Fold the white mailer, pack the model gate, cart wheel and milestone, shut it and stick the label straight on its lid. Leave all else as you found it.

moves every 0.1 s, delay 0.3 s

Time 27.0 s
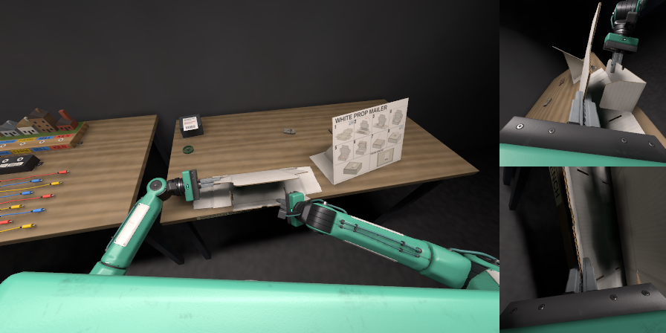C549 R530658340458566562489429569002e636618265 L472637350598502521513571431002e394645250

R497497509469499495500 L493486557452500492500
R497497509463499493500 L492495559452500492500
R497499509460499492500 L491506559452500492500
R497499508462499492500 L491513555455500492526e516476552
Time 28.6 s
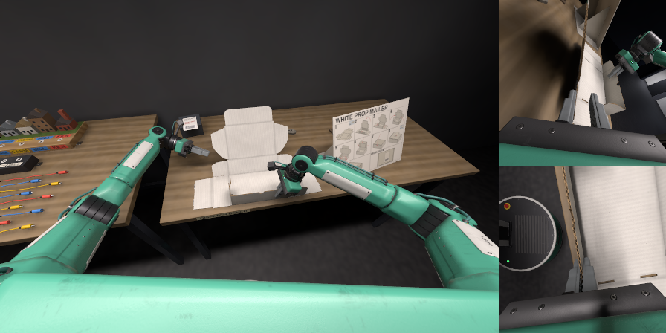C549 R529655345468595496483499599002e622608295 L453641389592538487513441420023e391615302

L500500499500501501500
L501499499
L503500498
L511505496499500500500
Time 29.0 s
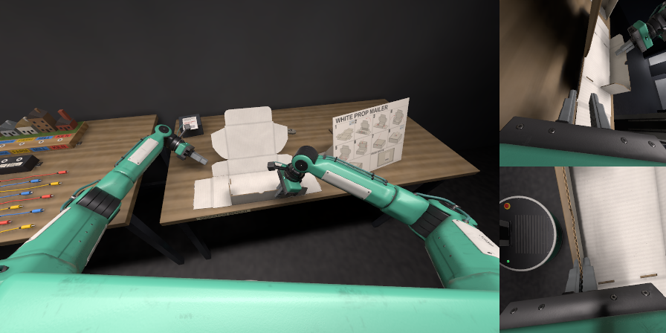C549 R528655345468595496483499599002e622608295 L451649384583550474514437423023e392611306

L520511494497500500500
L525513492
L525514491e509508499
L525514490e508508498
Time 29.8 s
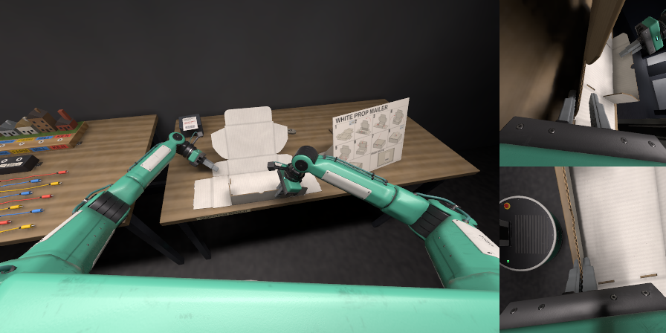C549 R529655345468595496483499599002e622608295 L465657380582549472514435425019e397616306

L504498497499499501500
L505497495498488510500
L506495492496475520500
L507495490497468526500
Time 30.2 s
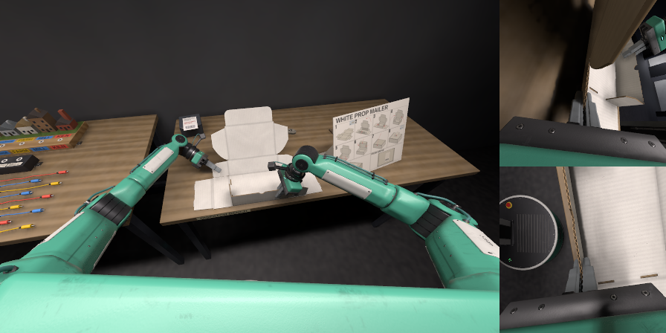C549 R529655345469595495483500599002e623608295 L467658380582550473515436425002e397617305

L508496490499467527500
L509498491501467527500
L510500492502466526500
L510502494505465525500
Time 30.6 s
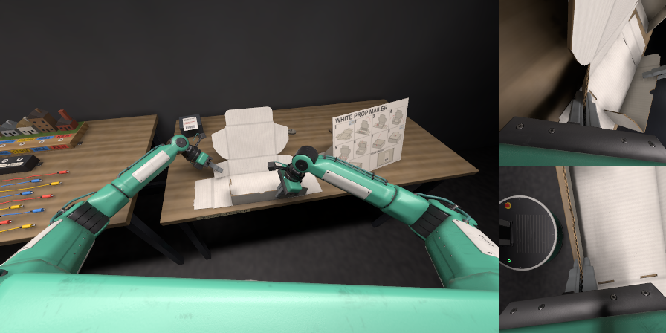C549 R529655345469595496483499599002e623608296 L468655378568573501560445441002e385615298

L509504494508465524500
L508505495511466521500
L507507496515469518500
L504508496519479512500
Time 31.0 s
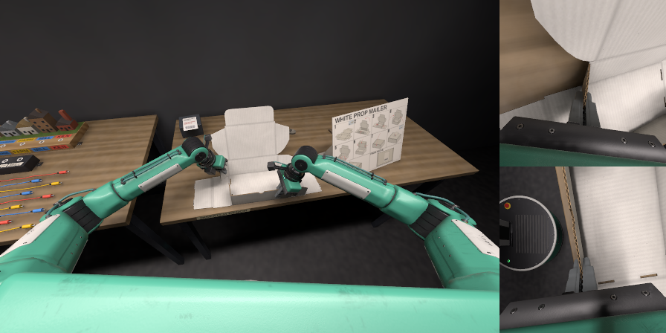C549 R528655346469595496483499599002e622608296 L473653375528591532595478480002e383612300

L500509495523489508500
L498508495522495505500
R499501497 L495507496519498504500
R487500495 L483504496512498503500e486500489
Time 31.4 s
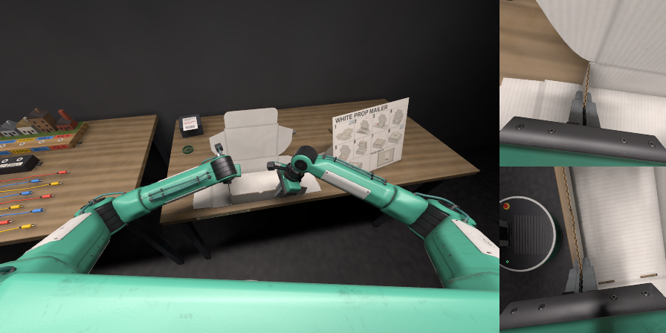C549 R528655346468595497483498599002e622608296 L476654372492581558599499515002e395618303

R473500492 L468501495e474492488
R460500490 L455501495e465488483
R454499489 L449500494e461486479
R450499489 L446500494e458483476
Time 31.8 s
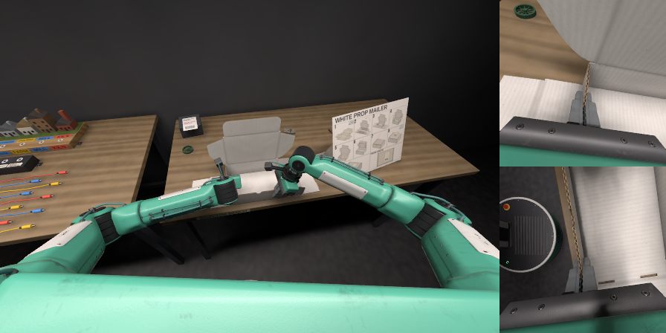C549 R524656345468595496483498599002e620609297 L473656369488566574599500516002e393622298

R449499489 L445500494e459480474
R450499488 L446500493e461478473
R452499489 L448500493e465477474
R457500489 L453501494e470478476
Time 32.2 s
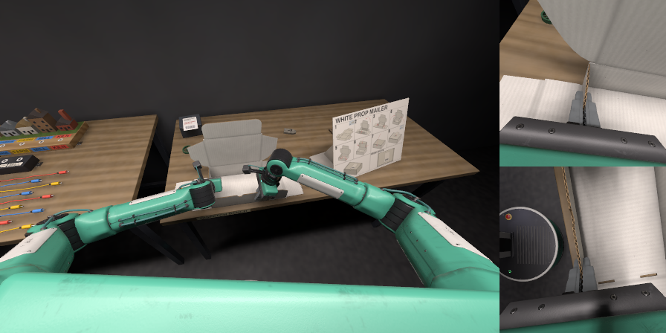C549 R505655341469595496484498599002e607613303 L454656365488566574599499516002e377615289

R463500491 L460501495
R478501493 L474501498
R492501496 L488501500
hold
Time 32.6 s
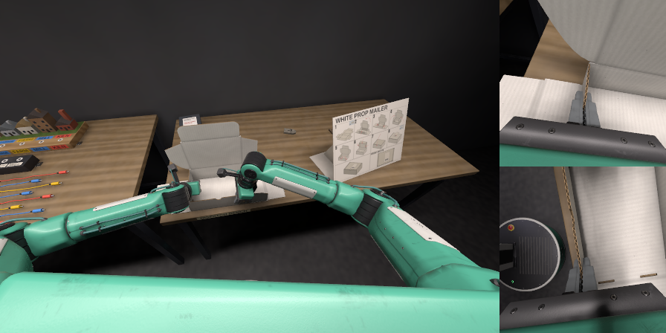C549 R486656338469595496484498599002e591616309 L434656362488566574599499516002e362605278

L497501502502499501500
hold
hold
R500494498498499500540
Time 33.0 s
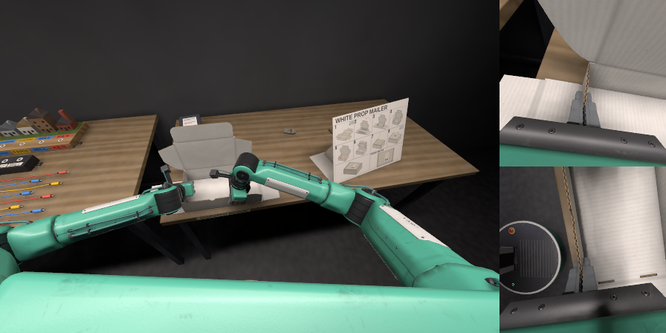C549 R482656337469595496484498599002e585616311 L430656361488566574599499516002e358602275

R501485498499499498540
R505469498501499489540
R511459498502499480536
R519461495503500479500e484464526
R527472491502500483500e502465520
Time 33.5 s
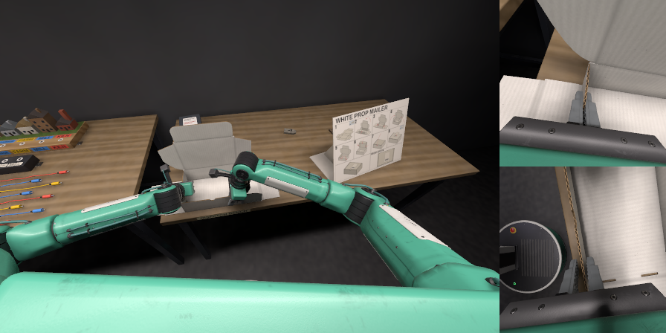C549 R482653337471595496483499599026e585615312 L430656361488566574599499517002e358601275

R537485485501500490500e523472510 L499502501
R543495481e537488497
R545500480e543499488
R541504481
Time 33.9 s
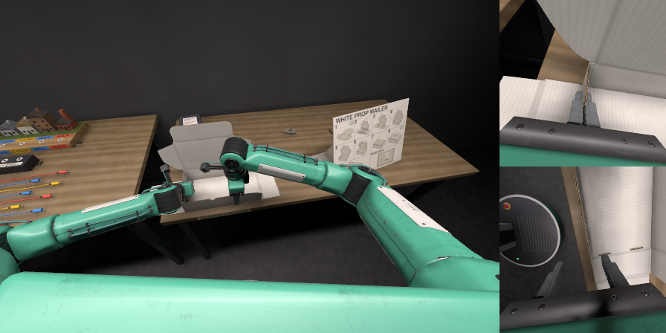C549 R489639335497600500483500599062e581601322 L430656361488566574599500517002e358602275

R526519489
R511534498
R502535505
R499527510
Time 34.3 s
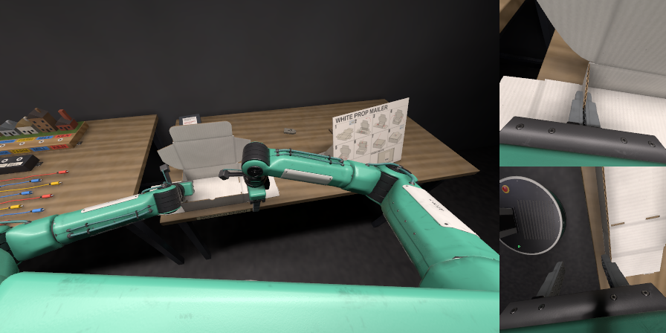C549 R507638327500600500483500599062e597598318 L430656362488566574599500517002e358601275

R496514518
R493504525
R489499529
R484499528
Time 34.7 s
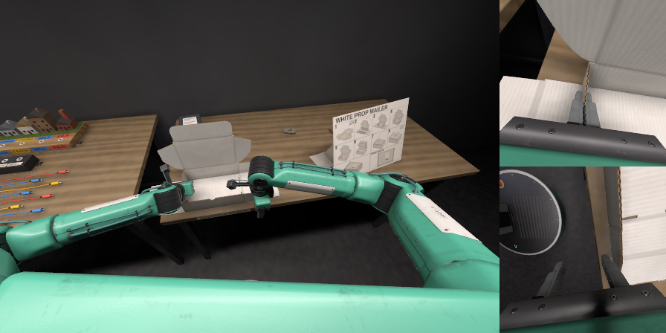C549 R509652330500600500483501599062e599604314 L430656362487566574599500517002e358601275

R479499523
R473498515501500500491
R468498504
R465499495500500501478
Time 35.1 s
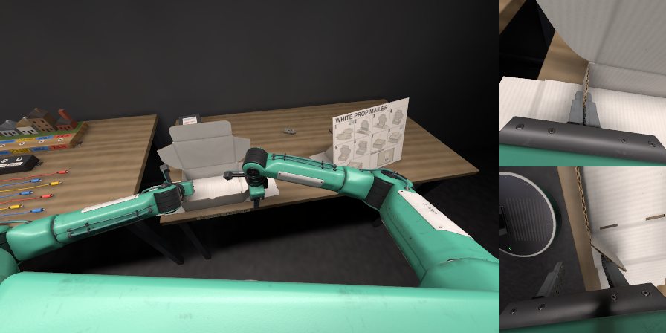C549 R505653340500600499483501599061e594602317 L429656362487566574598500518002e358601275

R471499490
R479500487501499500469
R489500487
R495499489
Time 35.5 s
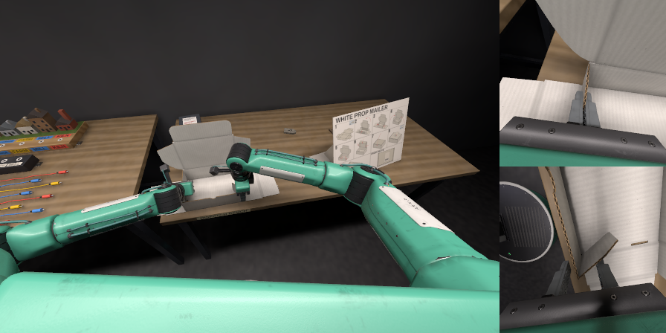C549 R490653343500600499483501599030e578603321 L430656362487566574599500517002e358601275

R498499493499500501500
R499498496499499501513
R499491499
R500482503
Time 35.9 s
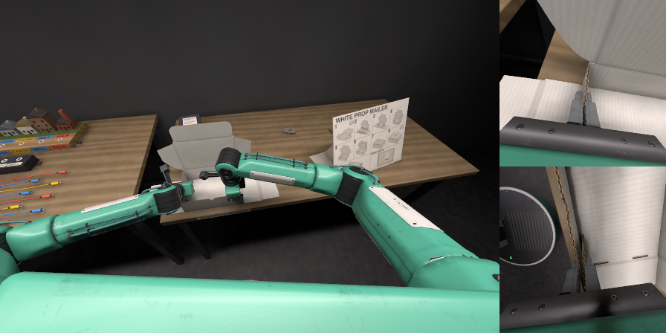C549 R486653339501600501484499599008e576604321 L430656361487565575599500517002e358601274

R504471506
R509466508499501501478
R519477517498507506500e524491500
R529493526497514512500
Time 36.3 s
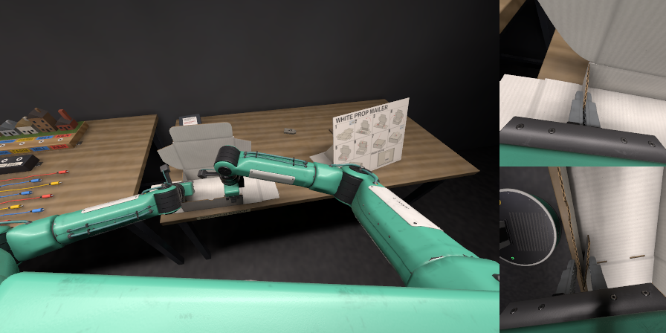C549 R485649339500600500483500599021e575602322 L430656362487565575599500517002e358602275

R534500531497517514500
R534501531497518515500
R532501531497518515500
R533502531496518515500
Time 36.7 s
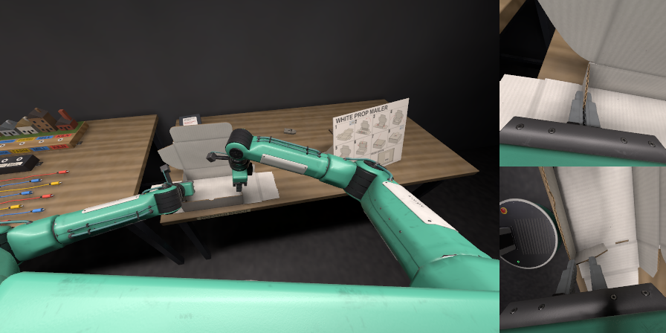C549 R494640348488599498497502600009e590601320 L430656362487565575599500517002e358602275

R533501531496518515500
R531502532495518515500
R524507539488517517500
R516514546481514520500
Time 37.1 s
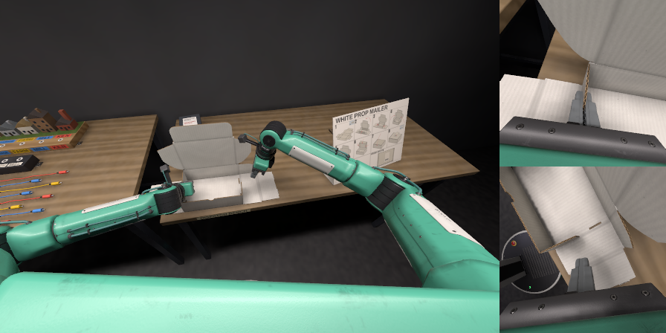C549 R506641360469595498519508598000e601604313 L430656362487565575599500517002e358602274

R504519548485508518500
R493521545493503515500
R477521528498500508500
R466520508
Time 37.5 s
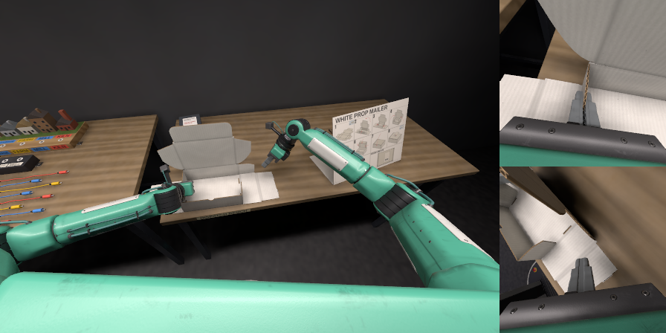C549 R516644377445583492537532587000e603608309 L429656362487565575599500517002e358602275

R465513493
R473506484502502499500e496507496
R484503475504509497500
R493501469507517493500
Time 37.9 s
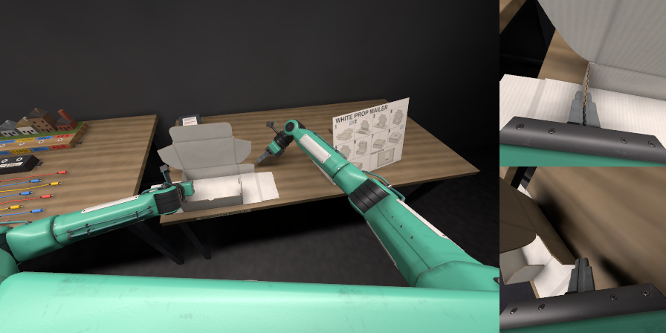C549 R509653390434574488534544583000e588610314 L430656361487565575599500517002e358602274

R493500465508523489500
R487501465508528486500
R480502469510531484500e494513492
R475503474513533484500
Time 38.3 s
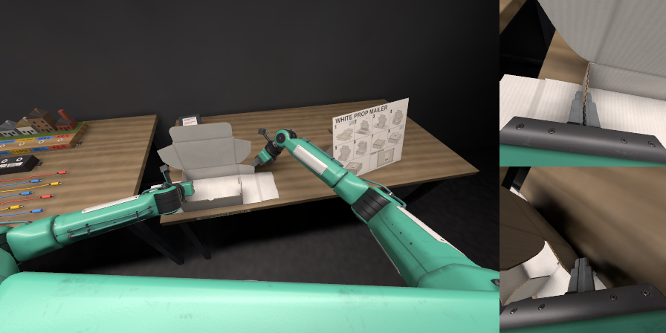C549 R502655381438578501547537580000e594615308 L429656361487565575598500517002e358602274

R470499485515532488500
R468498493515529492500
R469497502509525496500
R471498507503520499500
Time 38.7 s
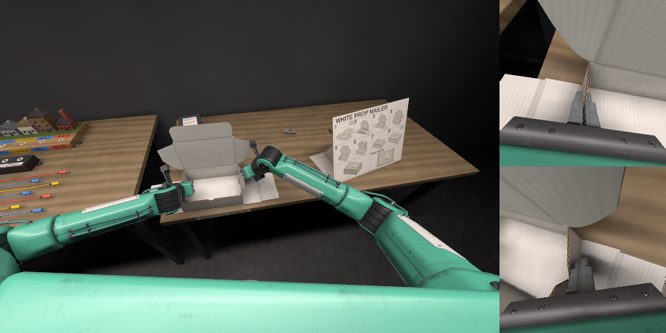C549 R495656368465586536583512554000e594620304 L430656362487565575598500517002e358602275

R478498514501512500500
R486499516500504500500
R494498511
hold
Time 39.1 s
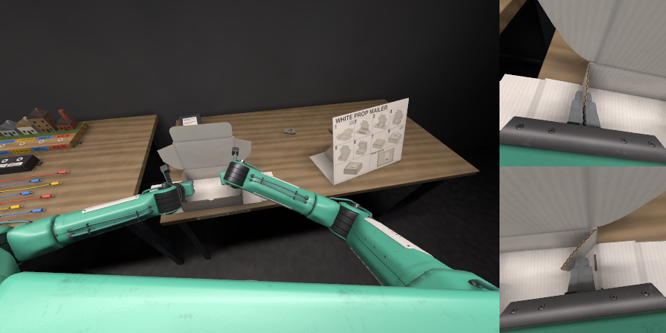C549 R482655368488582556598500521000e573626305 L430656362487565575599500517002e358602275

hold
hold
R505478491e506495505
R512459484499500502500e514492506
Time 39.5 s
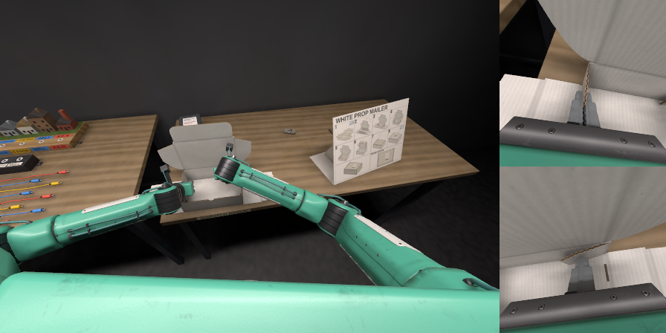C549 R478655373490582556599500517000e567625306 L430656362487565575599500517002e358602275

R528462484493499507500e530496500
R544476488486498513500e545502490
R554489492482497518500e554506482
R557495495480496520500
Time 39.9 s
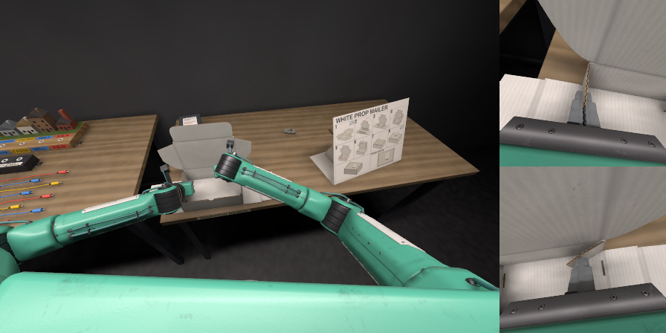C549 R480647369489582556598501517000e570623308 L430656362487565575599500517002e358602275

R558502497481496520500
R556506499483496520500
R555514502486496519500
R554520504488496519500
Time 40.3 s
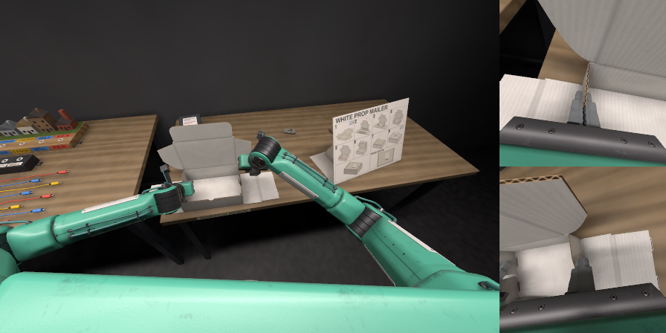C549 R500640366467588534594528518000e592625301 L430656362487565575599500517002e358602275

R551523505490496519500 L499502500502499497500
R546524505491496517500 L498502500503499493500
R522528502494497511500 L497502500503500490500
R496530498 L496502500504500489500
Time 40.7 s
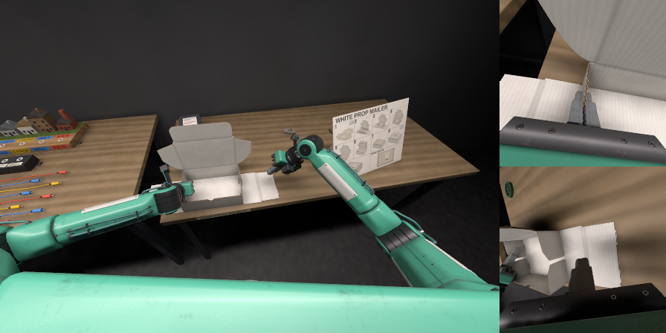C549 R524646367441580513581557515000e609627288 L429656362487565575599500517002e358602275

R474521494 L496502500503499490500
R466507493 L496502500503499493500
R471488494500500501500 L498502500502499498500
R481473496500500504530 L500502500501499503500
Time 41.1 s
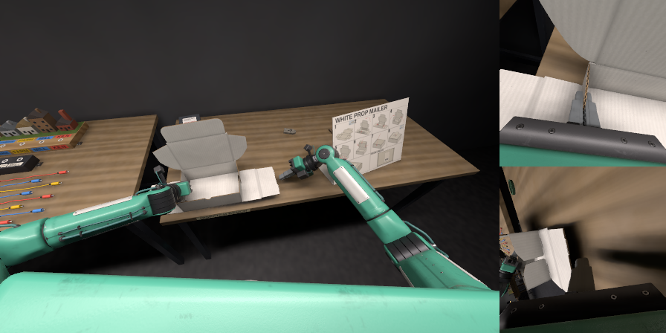C549 R534658368428569503569571512000e611630282 L429656362495565576598487517002e354599271

R487469497499500507500 L501502500501499507500
R484472497498500510540 L502502501500499510500
R477476496498500513528 L502502501500500511500
R469480494498500514521 L502502501500500511500e510508513
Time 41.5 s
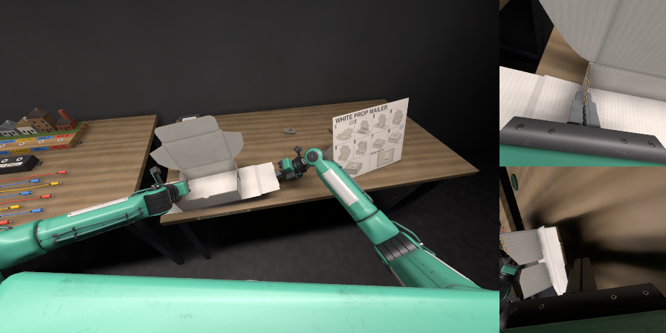C549 R523654366426568503567573512012e607632283 L428656362498565576597483517002e354599270

R464485493498500512500 L501502500500500508500
R461489492498500510500 L500502500
R461491492
R463493492500500502500
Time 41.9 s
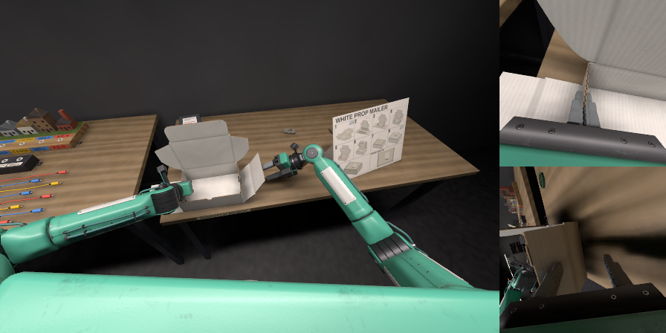C549 R513644364416554501554584510072e602634283 L429656362489565575598497517002e357601274

R466495493
R470498494501500498497
R479501496503500486500
R488505498505500473495
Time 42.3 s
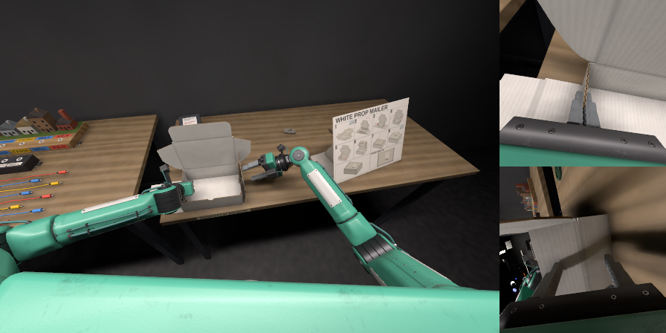C549 R497641361411546500546588508072e592637284 L430656362488565575599499517002e358601275

R493508500506500466500
R496510501506500464494
R498510502509501464500
R499511503512503463494
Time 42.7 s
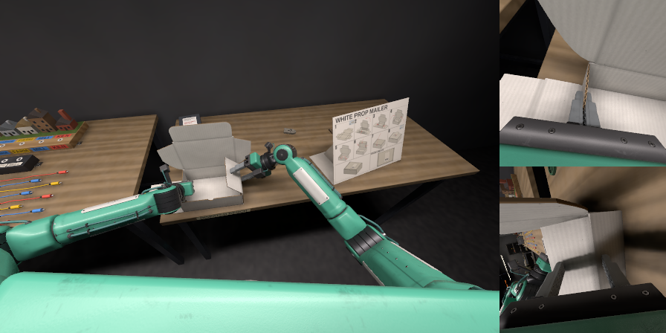C549 R487641360422563502563577511063e588634292 L430656362487565575599499517002e358601275

R501512503514503463500
R502513504514502466495
R505519504513501477500
R506527505511500489493
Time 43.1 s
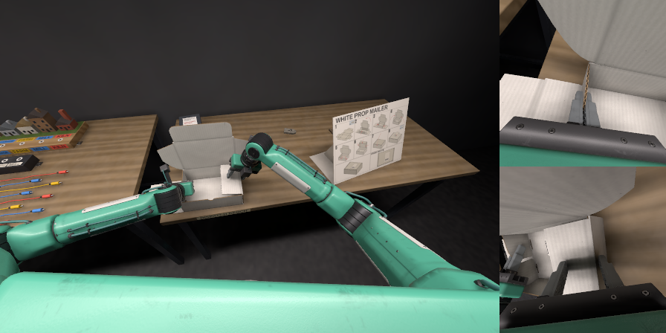C549 R486646361471594517595527517052e577620310 L430656362487565575598500517002e358602275

R508530504507500494500
R507528503503500496497
R506517502
R505505501500500501490
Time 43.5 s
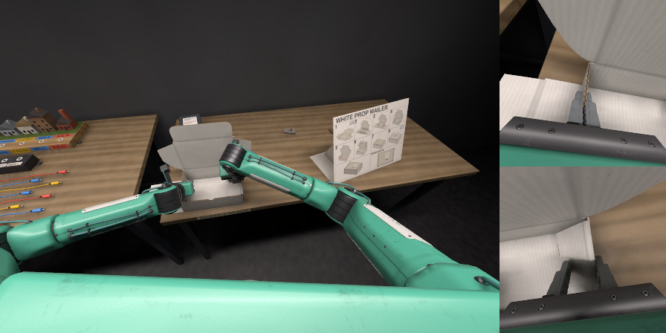C549 R487653363498594533598496517040e573618312 L430656362487565575598500517002e358602275

R506501500
R506502500500500500490
R506501501499500500490
R506502500499500501490
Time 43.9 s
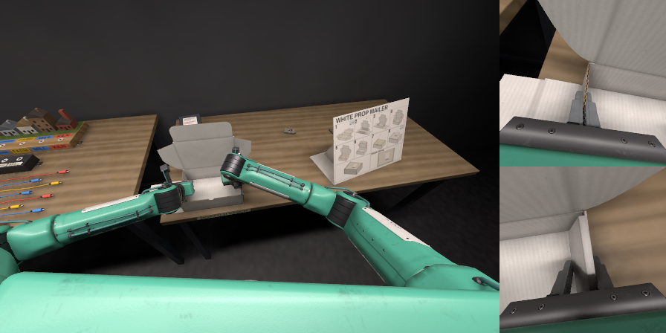C549 R489660364499594535598494517028e574620310 L430656362487565575599500517002e358601275

R506502501499500503490
R505502500499500504493
R504501500500500502494
R502501499500500501495
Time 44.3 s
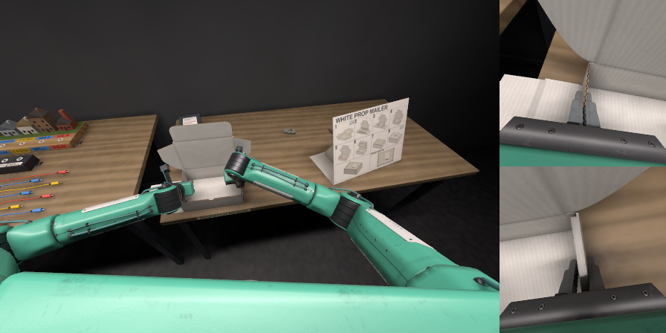C549 R490660364496594534598498517014e577621309 L430656362487565575598500517002e358601275

hold
hold
R502501499499499501509
R502501500501499501500
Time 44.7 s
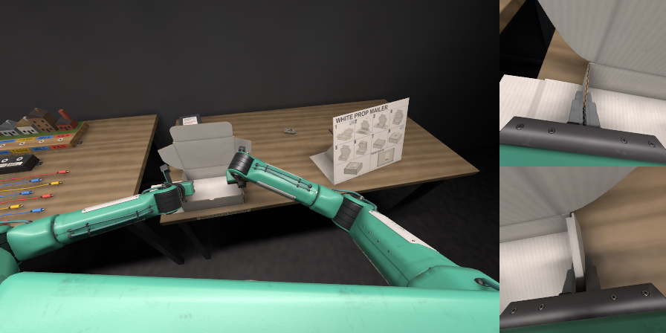C549 R491660364494594534599500516009e578621308 L430656362487565575599500517002e358602275

R502500502508499497500e503497501
R503500504516498493500
R504503506522498491500
R504506506520498491509
R504511504513500493509
R504516502508501496509
